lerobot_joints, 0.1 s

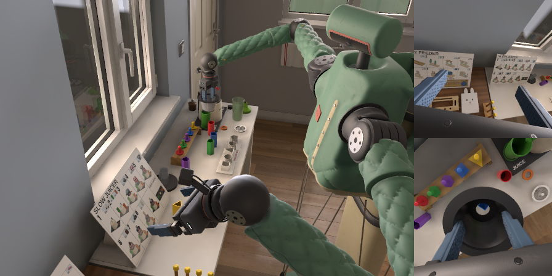R joints 75 97 -88 114 -94 77 56, 522 -670 290, 0 0 -100, -62 -79 0, 60. L joints 10 74 22 114 -79 72 -6, 662 547 656, 66 -49 -57, -54 -84 10, 110. Torso joints 859. Base. Camera 614 1144 1230, -4 -83 -55, -100 4 1
{"right_j1.pos": 74.6, "right_j2.pos": 97.0, "right_j3.pos": -88.4, "right_j4.pos": 114.4, "right_j5.pos": -94.1, "right_j6.pos": 76.5, "right_j7.pos": 56.1, "right_grip.pos": 54, "left_j1.pos": 10.3, "left_j2.pos": 74.2, "left_j3.pos": 22.3, "left_j4.pos": 114.3, "left_j5.pos": -79.1, "left_j6.pos": 71.7, "left_j7.pos": -5.9, "left_grip.pos": 100, "t1.pos": 859.5, "forward.pos": 0.0, "left.pos": 0.0, "turn_left.pos": 0.0}

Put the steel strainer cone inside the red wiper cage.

{"right_j1.pos": 75.5, "right_j2.pos": 98.8, "right_j3.pos": -88.8, "right_j4.pos": 109.5, "right_j5.pos": -92.3, "right_j6.pos": 76.7, "right_j7.pos": 53.4, "right_grip.pos": 59, "left_j1.pos": 10.3, "left_j2.pos": 74.1, "left_j3.pos": 22.3, "left_j4.pos": 114.3, "left_j5.pos": -79.2, "left_j6.pos": 71.6, "left_j7.pos": -6.0, "left_grip.pos": 100, "t1.pos": 859.9, "forward.pos": 0.0, "left.pos": 0.0, "turn_left.pos": 0.0}
